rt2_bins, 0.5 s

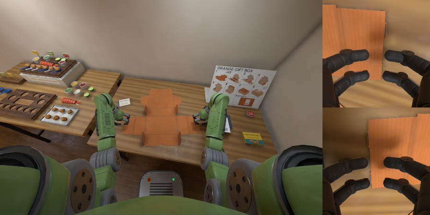R 475 -279 895, -1 16 -99, -1 99 16, 21, tips 18 -19 131, 18 18 131, -18 18 131, -18 -18 131. L 473 275 895, 0 -15 -99, -1 99 -15, 21, tips 18 19 130, 18 -18 130, -18 -18 131, -18 18 130. Base. Head 0 54. Camera 106 0 1600, 58 0 -81, 0 -100 0

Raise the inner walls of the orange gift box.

0 126 128 111 128 126 126 213 128 128 128 128 128 128 128 128 128 128 128 128 126 128 110 128 128 128 213 128 128 128 128 128 128 128 128 128 128 128 128 128 128 128 128 128
